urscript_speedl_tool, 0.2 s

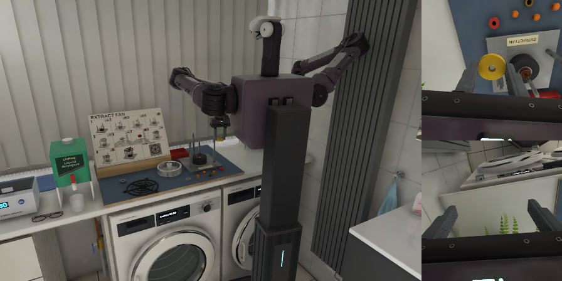R 473 424 1513, 0 100 0, -93 0 -37, 110. L 53 541 1521, -1 100 0, -97 0 -26, 41. Base. Camera 739, 0 34 94, 100 0 0

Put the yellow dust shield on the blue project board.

speedl(in_tool([-0.002, 0.002, 0.000, 0.00, 0.00, 0.00]), a=5) # right
rq_move(0) # right
speedl(in_tool([0.081, -0.118, 0.179, 0.00, 0.00, 0.00]), a=5) # left
rq_move(181) # left
set_base([0.000, 0.000, 0.00])
